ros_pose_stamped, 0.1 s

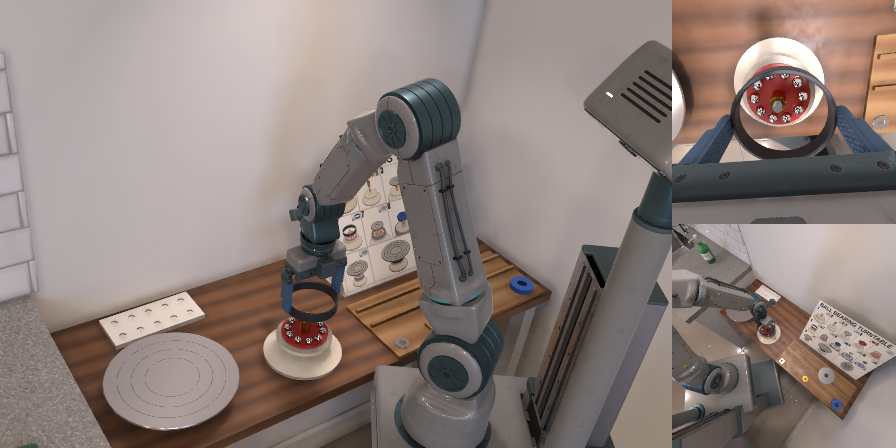R 298 -279 148, 0 -1 -100, -80 -60 0, 107. Base. Camera 326 865 1060, -4 -84 -54, -99 -2 10
pose: {position: {x: 0.2978, y: -0.2787, z: 0.1476}, orientation: {x: 0.893, y: -0.450, z: 0.005, w: 0.005}}
gripper: {position: 0.1071}
base: {forward: 0.0000, left: 0.0000, turn_left: 0.000}

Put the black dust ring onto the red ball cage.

pose: {position: {x: 0.3056, y: -0.2734, z: 0.1405}, orientation: {x: 0.893, y: -0.450, z: 0.006, w: 0.002}}
gripper: {position: 0.1011}
base: {forward: -0.0001, left: 0.0000, turn_left: 0.000}
